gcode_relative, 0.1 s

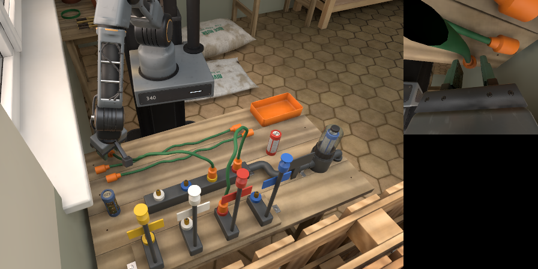R 394 -211 32, -26 -22 -94, 62 -78 1, 38. Base. Camera 1049 -69 752, -66 17 -73, 23 97 1

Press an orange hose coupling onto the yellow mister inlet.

G91 G1 X0.1 Y0.0 Z-0.7 A0.0 B0.0 C0.0 S0.0
